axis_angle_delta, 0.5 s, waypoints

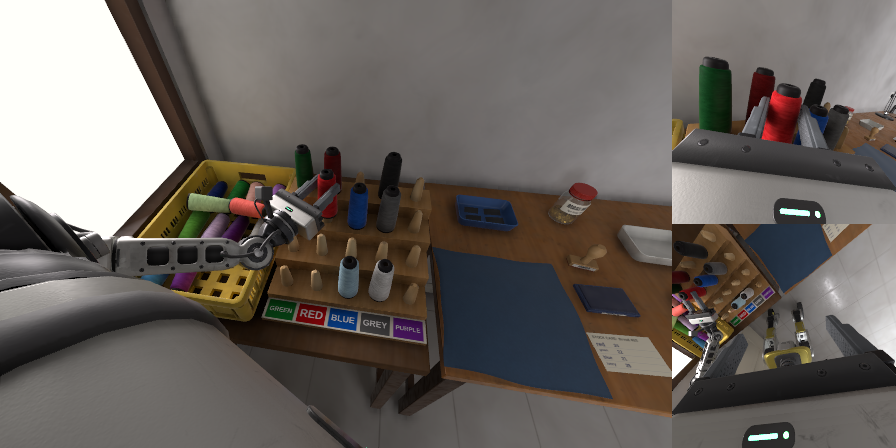R 396 -73 571, 0 0 -100, 0 -100 0, 110. L 461 311 218, 99 -8 13, -9 -100 1, 40. Base. Head 34 48. Camera 105 44 584, 56 37 -74, 56 -83 0

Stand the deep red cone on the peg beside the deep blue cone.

right position: 0.0 0.0 -0.1
left position: 0.0 0.0 -2.6; rotation: 0.43 -0.67 -0.61 0.7; gripper: 5.3
base: 0.0 0.0 0.0
head: -1.0 -0.7
